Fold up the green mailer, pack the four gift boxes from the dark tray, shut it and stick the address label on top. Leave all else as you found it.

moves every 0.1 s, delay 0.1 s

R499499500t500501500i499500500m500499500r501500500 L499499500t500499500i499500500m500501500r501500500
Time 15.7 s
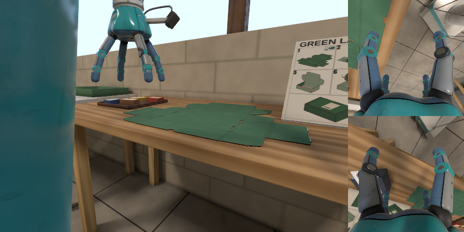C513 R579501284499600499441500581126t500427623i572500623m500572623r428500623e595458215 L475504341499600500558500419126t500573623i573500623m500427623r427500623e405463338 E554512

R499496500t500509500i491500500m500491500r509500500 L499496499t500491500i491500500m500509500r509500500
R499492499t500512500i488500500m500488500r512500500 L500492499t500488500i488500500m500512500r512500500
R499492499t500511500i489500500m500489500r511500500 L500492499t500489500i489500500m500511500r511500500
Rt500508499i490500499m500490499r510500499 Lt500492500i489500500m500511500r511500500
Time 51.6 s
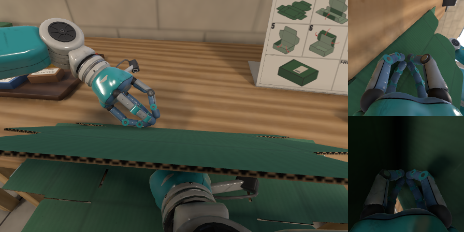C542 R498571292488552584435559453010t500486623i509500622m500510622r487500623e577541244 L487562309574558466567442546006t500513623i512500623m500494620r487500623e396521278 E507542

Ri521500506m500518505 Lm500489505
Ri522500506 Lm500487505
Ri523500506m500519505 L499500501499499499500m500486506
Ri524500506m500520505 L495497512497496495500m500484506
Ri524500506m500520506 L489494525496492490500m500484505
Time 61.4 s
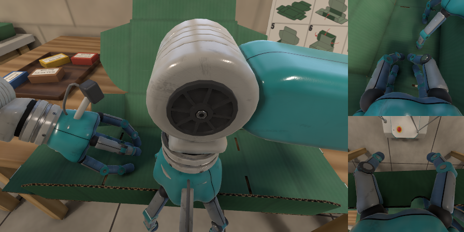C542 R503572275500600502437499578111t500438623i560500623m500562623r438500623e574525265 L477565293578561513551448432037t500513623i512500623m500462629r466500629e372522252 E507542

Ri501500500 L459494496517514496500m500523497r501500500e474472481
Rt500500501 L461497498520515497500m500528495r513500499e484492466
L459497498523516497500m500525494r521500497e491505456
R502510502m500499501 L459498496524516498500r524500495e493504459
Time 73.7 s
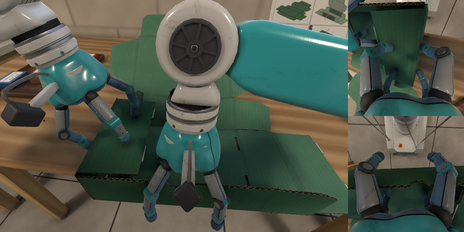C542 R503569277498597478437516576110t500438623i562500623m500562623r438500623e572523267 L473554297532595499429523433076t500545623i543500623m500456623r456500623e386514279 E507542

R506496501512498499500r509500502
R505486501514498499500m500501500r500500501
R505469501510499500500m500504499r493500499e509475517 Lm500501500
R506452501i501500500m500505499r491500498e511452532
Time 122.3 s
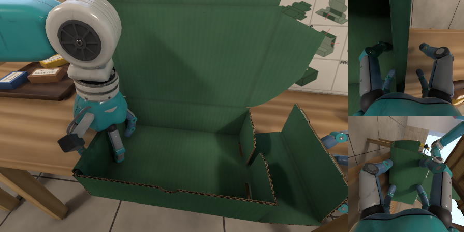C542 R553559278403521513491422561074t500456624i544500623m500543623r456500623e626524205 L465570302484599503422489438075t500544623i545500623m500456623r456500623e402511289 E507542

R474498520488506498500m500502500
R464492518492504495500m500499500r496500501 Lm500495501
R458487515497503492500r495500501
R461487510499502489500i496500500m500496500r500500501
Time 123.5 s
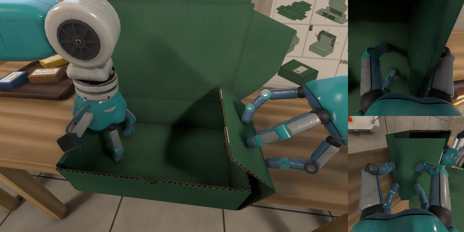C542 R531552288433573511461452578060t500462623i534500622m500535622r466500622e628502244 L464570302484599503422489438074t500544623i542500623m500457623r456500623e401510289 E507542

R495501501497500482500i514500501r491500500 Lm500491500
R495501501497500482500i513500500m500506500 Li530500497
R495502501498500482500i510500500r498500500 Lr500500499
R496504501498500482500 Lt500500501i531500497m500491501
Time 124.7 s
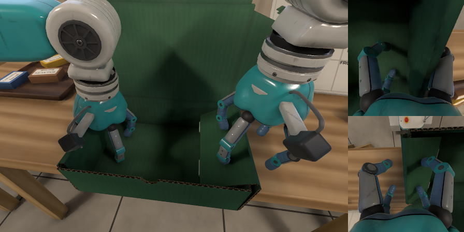C542 R527556289498600502442497581076t500456623i547500623m500545621r456500623e599496275 L465570302484599503423489438075t500544623i546500622m500456623r455500623e402511289 E507542

Li524500499m500490501
Ri493500500m500497502 Li523500499
Ri493500500 Lt500499500i522500499
Rm500494501 Li521500500m500490501
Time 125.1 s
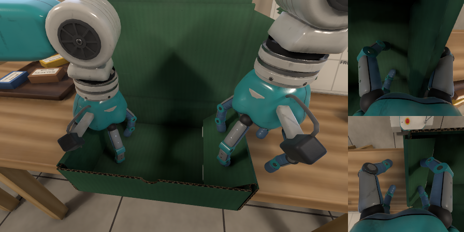C542 R527557289499600501442498581079t500456623i546500623m500548624r456500623e599496275 L465570302485599502423489438075t500544623i548500622m500456623r456500623e402511289 E507542

Ri493500500 Li520500500
Rm500493500 Lt500499500i519500500
Rm500492499 Li518500500m500490500
hold
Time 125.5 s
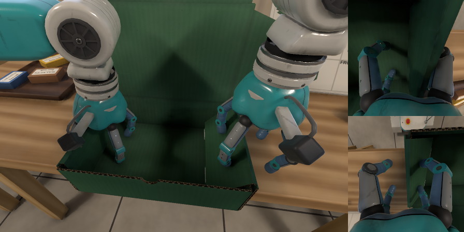C542 R527558289499600501442499581078t500456623i544500623m500548624r456500623e598496275 L465570302485599502423489438075t500544623i548500623m500455623r456500623e402511289 E507542

Rm500491499 Li517500500
R500503502500500498500m500491499 L497511497i516500501
R493508507499499496500 L489508498500501503500i515500501m500491500
R487513510499498494500m500492499 L481507499500502504500
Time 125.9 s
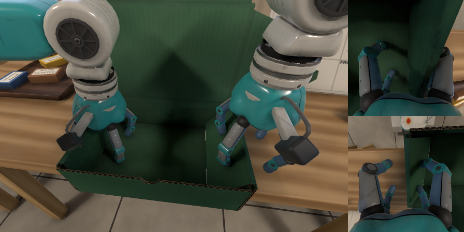C542 R527558290501600501442500581075t500456623i542500623m500544624r456500623e597497276 L464570302485599502422490438078t500544623i549500623m500452623r456500623e401510289 E507542

R488517509499498492500i501500500 L477510498i510500500m500498500
R496519505499498491500i504500500m500498499 L480513497t500501500i502500501m500502500
R505519501499499492500i505500500m500500499 Li494500502m500506501
R510516499499500494500m500501500 L491512496501501505500i488500503m500509501
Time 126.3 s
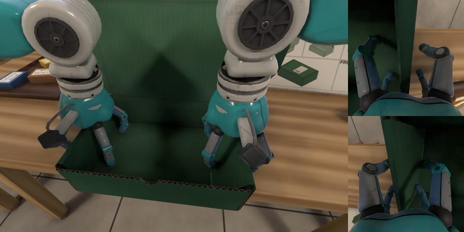C542 R524566293513599499440509579070t500456623i541500623m500539623r456500623e587499279 L459570303486599502422491438086t500544623i565500622m500444623r456500623e395509287 E507542

R512509499499500497500m500502500 L491512496i483500503m500512501
R512502499m500502501 Li478500503m500514501
R512496499500501499500m500501501 Li474500502m500515501
R513494500 Li471500501m500515500
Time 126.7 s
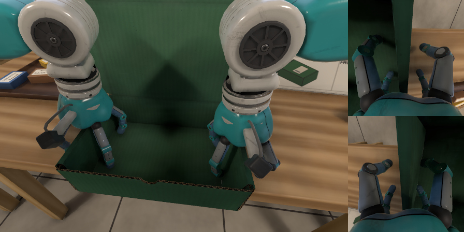C542 R528569292516599498439511579075t500456623i545500623m500545623r456500623e587500278 L459570302487599502422491438083t500544623i564500622m500448623r456500623e395509287 E507542

R514495500e510493499 Li468500500m500515500
R513497500i496500500m500496500 Li466500499m500516500
R512497500m500495500 L492511499i465500499m500512500
R514499500i494500500m500493500 Li468500498
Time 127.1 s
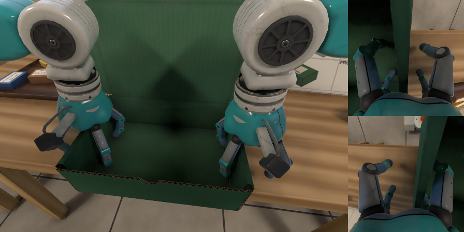C542 R532568291516599498440511579080t500456623i549500623m500549624r456500623e591498277 L459571302487599502421491439074t500544623i551500622m500457622r456500623e395509287 E507542

R515502499i493500499m500491499 Li476500498
R513503499i492500499m500490499 Li485500499m500505502
R511502500i491500499m500489499 Li486500499m500503502
Ri489500500 Li488500500m500502502
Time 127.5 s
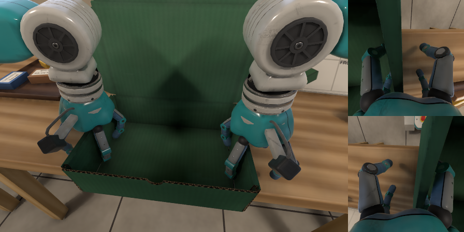C542 R534568291515599498440510579080t500456623i549500623m500549623r456500623e594498276 L459571302487599503421491439070t500545623i537500622m500461622r456500623e395509287 E507542

Rm500488499 Li489500500m500501502
Ri488500500m500487499 Li490500500m500500502
R507501501i487500500m500486499 Li492500501m500499502
R500500502i486500500m500485499 Li493500501m500498502
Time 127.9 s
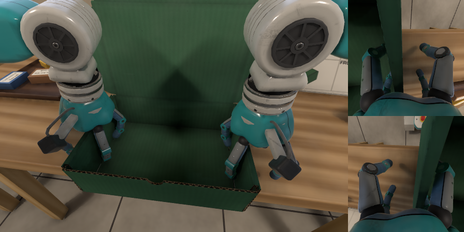C542 R534568291515599498439510579079t500456623i549500623m500548623r456500623e594498276 L459571302486599503421491439070t500545623i537500622m500461622r456500623e396509287 E507542

R491500503i485500500 Li495500501m500497502
R484499503i486500499m500486499 Li496500502m500496502
R481493503500500500500 Li498500502m500495502
R486476502501500505500i499500500m500499500 Li499500502m500494502
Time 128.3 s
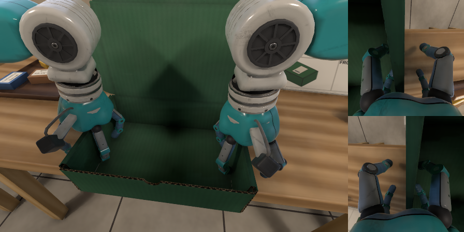C542 R529568292517599498440512579066t500456623i536500623m500536622r456500623e589499278 L458571302485599504421491439070t500545623i537500622m500461623r456500623e395509287 E507542

R494462501501501510500i507500501m500508501 Li501500502m500493502
R499456501501501512500i509500501m500510501 Li503500502m500492502
R499460501501500510500i508500500 Li505500502m500491502
R499477500 Li506500503
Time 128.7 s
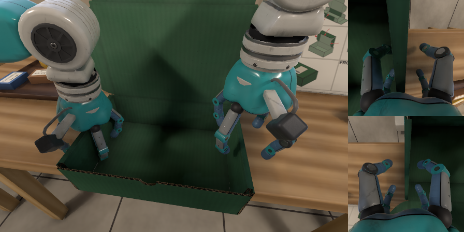C542 R526553293503600500440502580072t500456623i541500623m500541623r456500623e593494278 L458571302485599504421490439071t500545623i536500622m500460623r456500623e395509287 E507542

R499493500500500502500 Li508500503m500490502
Li510500503m500489502
Li511500503m500488502
Li513500502m500487502
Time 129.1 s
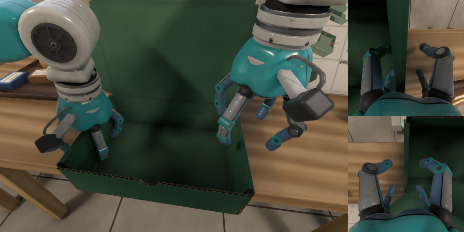C542 R526549293499600501440499580074t500456623i544500623m500544623r456500623e596492278 L458571302485599504421490439071t500545623i536500622m500460623r456500623e395509287 E507542

Li515500502m500486502
R499500500 Li516500502m500485502
Li517500502m500485502
Li518500502m500484501
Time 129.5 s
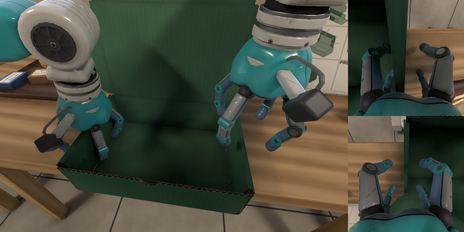C542 R526549292500600500440499580074t500456623i544500623m500544623r456500623e596492278 L458571302485599504421490439072t500545623i538500622m500459623r456500623e395509287 E507542

Li519500502
R499499501 Li521500501m500483501
Li522500501m500483501
R507500498 Li523500501m500482501
R519501494500501499500 Li523500501
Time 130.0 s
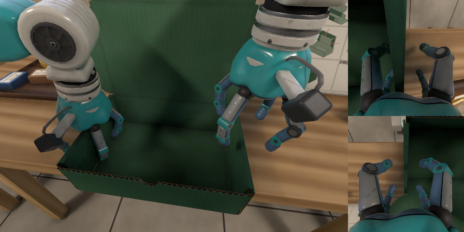C542 R526549293500600500440499580074t500456623i544500623m500544623r456500623e596492278 L458570302485599504421490439073t500545623i539500623m500458623r456500623e395509287 E507542

R521505494 Li523500500m500483500
R514510496499501500500 Li523500500
R506513499
R502514500e500504498 Li522500500m500487500
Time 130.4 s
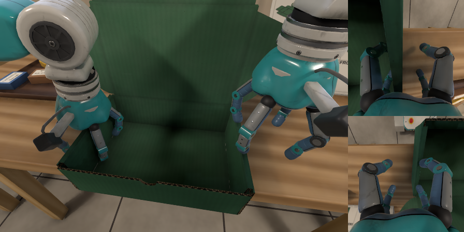C542 R533552290500600500441500581074t500456623i544500623m500544623r456500623e603493274 L457570303485599504421490439077t500545623i543500623m500454623r456500623e394509287 E507542

R502515500
Ri500500502m500501501 Lm500490500
Lm500491501
Rm500501502 Lm500492501
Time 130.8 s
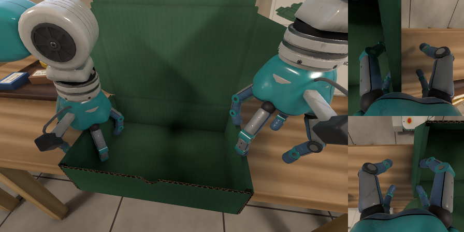C542 R533553291497600501441498581075t500456623i545500621m500544622r456500623e604493274 L457571303485599504421490439079t500545623i544500623m500452623r456500623e395509287 E507542

Ri499500503 Lm500493501
R502512500
R500504500i499500504 Lm500494501
R496495500m500501503 Lm500495501
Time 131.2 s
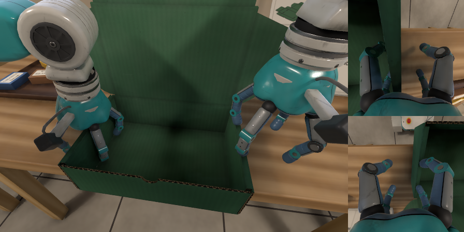C542 R533553290497600500441498581075t500456623i544500622m500544622r456500623e604493273 L457571303485599504421491439079t500544623i544500623m500452624r456500623e394509287 E507542

R485492501 Lm500496501
R476491503m500499500
R481494503i500500499m500499499 Lm500497500
R492497502i500500498 Lm500498500
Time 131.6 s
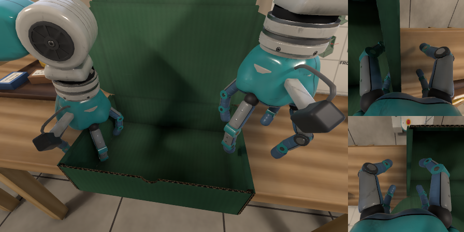C542 R526550291500600500441500581075t500456623i544500625m500544624r456500623e598492277 L457570303485599504421491439079t500544623i545500623m500452624r456500623e394509287 E507542

Rm500500499 Lm500499500
Lm500500501
R500500501t500503500i497500500m500498500r503500500 L498511496
R500512501t500505500i495500500m500495500r505500500 L503502496500501504500m500501501
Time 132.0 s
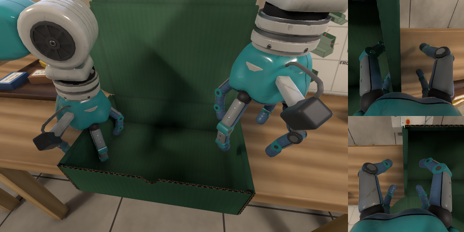C542 R526550291500600500441500581075t500456623i544500623m500544623r456500623e596492278 L457571303485599503421490439079t500544623i545500623m500452623r456500623e394509287 E507542

R500528500500501500500t500505500 L510489495500502503500m500502501
R501537499t500505500i495500500m500495500r505500500 L512472496500502498500m500503500
R501537499t500505500i495500500m500495500r505500500 L509457498500501493500i494500500m500503500
R500524499501500500500t500505500i494500500m500495500r505500500 L505452498499500490500i484500500
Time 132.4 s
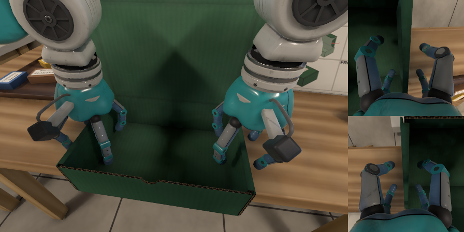C542 R526562291500600499442501581064t500462623i538500624m500539623r461500623e595498275 L461562301487599503419491441077t500544623i563500623m500454624r456500623e396507288 E507542

R499508499t500505500i494500500m500495500r505500500 L504453499498500490500i483500500
Rt500506500i494500500m500494500r506500500 L503468499498500493500i489500500
Rt500506500i494500500m500494500r506500500 L501487499
Rt500506500i494500500m500494500r506500500 Li497500500m500501499
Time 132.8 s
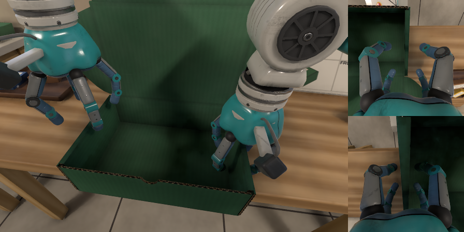C542 R526567291500600500442500581051t500468623i532500624m500533623r467500623e595501274 L462547301499600500419499441076t500544623i546500623m500455624r456500623e392500289 E507542

Rt500506500i494500500m500494500r506500500
Rt500506500i494500500m500494500r506500500
Rt500506500i494500500m500494500r506500500
Rt500506500i494500500m500494500r506500500
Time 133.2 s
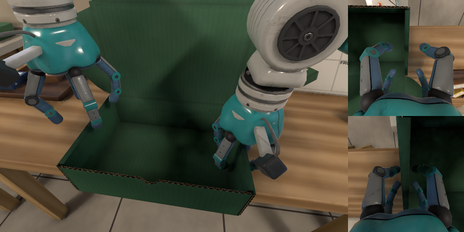C542 R526567291500600500442500581037t500476623i525500624m500526624r474500624e595501274 L462547301499600500419499441075t500545623i544500623m500456623r456500623e391500289 E507542

Rt500506500i494500500m500494500r506500500
Rt500506500i494500500m500494500r506500500
Rt500506500i494500500m500494500r506500500
Rt500506500i493500500m500494500r506500500
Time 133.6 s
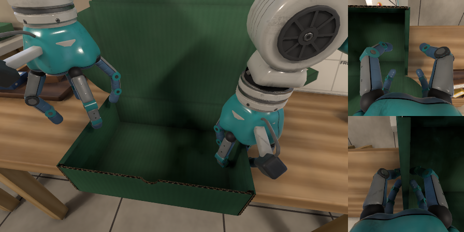C542 R526567291500600500442500581023t500483623i519500624m500520624r480500624e595501274 L462547301499600500419499441075t500545623i544500623m500456623r456500623e391500289 E507542

Ri493500499m500494499r506500499
Rt500500499i495500499m500494499r506500499
Rt500499499i499500499m500499499r506500500
Rt500505498i494500497m500495498r504500498
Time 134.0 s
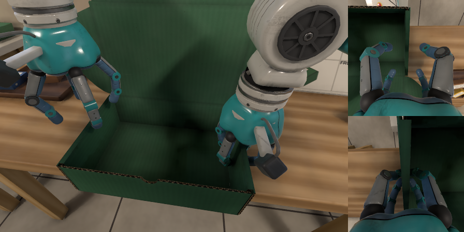C542 R526567291500600500442500581016t500485624i515500624m500515624r485500624e595501274 L462547301499600500419499441075t500545623i544500623m500456623r456500623e391500289 E507542

Rt500512495i485500492m500487493r512500493
Rt500518491i476500486m500478487r520500486
Rt500518490i474500484m500476485r523500485
Rr521500486
Rm500478486
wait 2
L500498498
R501498499 L500498497
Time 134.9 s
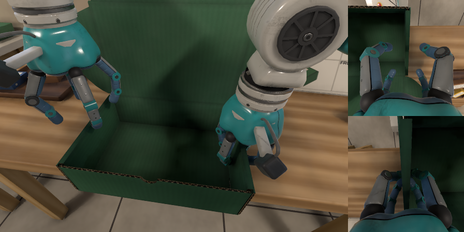C542 R526567291500600500442500581011t500488623i512500623m500513622r488500622e595501274 L462547301499600500419499441075t500545623i544500623m500456623r456500623e391500289 E507542

hold
hold
R504499503500501500500
R509499507500503500500
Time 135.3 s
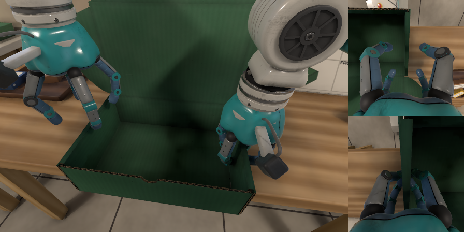C542 R526567291500600500442500581011t500488623i512500623m500513622r488500622e595501274 L462547300499600500419499441075t500545623i544500623m500456623r456500623e391500289 E507542

R512498511500504500500
R514498512500504500500
R515499514500504500500
R517499515501505500500
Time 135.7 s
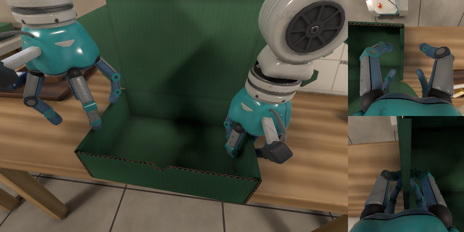C542 R531567295500600500446500584011t500488623i512500623m500513622r488500622e598500273 L462547300499600500419499441075t500545623i544500623m500456623r456500623e391500289 E507542

R518498516501505500500
R518498517500505500500
R518499518500505500500
R519499519500505499500
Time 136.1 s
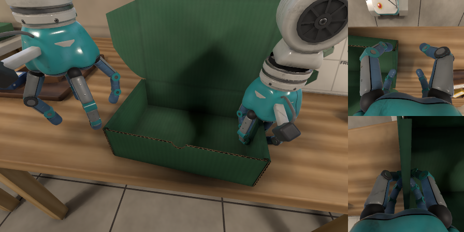C542 R538567302500600500452500588011t500488623i512500623m500513622r488500622e602498272 L462547300499600500419499441075t500545623i544500623m500456623r456500623e391500289 E507542

R519498519500506499500
R519498518501506500500
R519499518501506500500
R518499517500505500500
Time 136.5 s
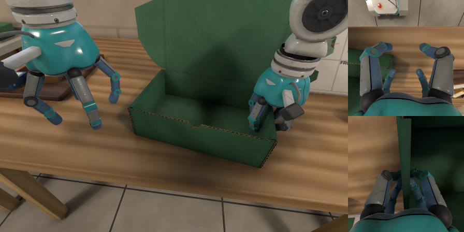C542 R547567311500600500459500591011t500488623i512500623m500513622r488500622e605497271 L462547300499600500419499441075t500545623i544500623m500456623r456500623e391500289 E507542

R516498517500505500500e503493501
R515498516501505500500e502494502
R514498514501505500500
R514498513500504500500
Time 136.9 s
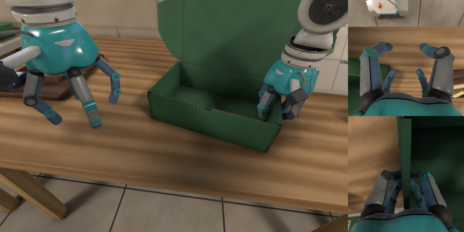C542 R554567318500600500467500594011t500488623i512500623m500513622r488500622e606495271 L462546300499600500419499441075t500545623i544500623m500456623r456500623e391500289 E507542

R512498512500503499500
R509498509500503499500
R505498505
hold
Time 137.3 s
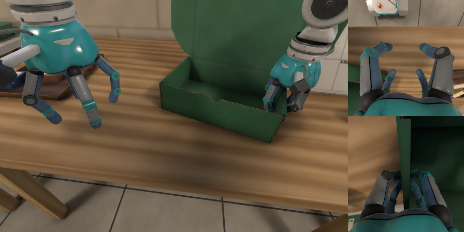C542 R559566323500600500472501596011t500488623i512500623m500513622r488500622e606494271 L462546300499600500419499441075t500545623i544500623m500456623r456500623e391500289 E507542

hold
hold
Rt500509496i487499493m501488494r511499494 L485493506500514500500t500508500i508500500m500491500r492500500
Rt500499500i499500500m500499500r501500500 L469488514500528499500t500516500i516500500m500483500r484500500
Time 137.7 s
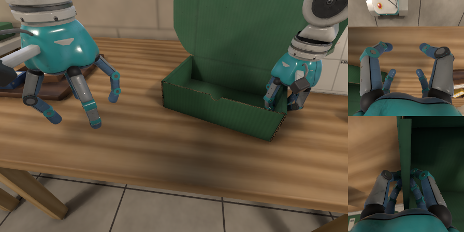C542 R560566324500600500472500596011t500488623i512500623m500513622r488500622e605494271 L462546300499600500417499444075t500545623i544500623m500456623r456500623e391500290 E507542

R499497499t500499500i501500500m500501500r499500500 L462486517500532499500
Rt500498500i502500500m500503500r498500500 L463487516499532499500
Rt500497499i503500499m500503499r497500499 L465486516499532500500
R501495499t500492499i508500499m500508499r492500499 L464486516500533500500
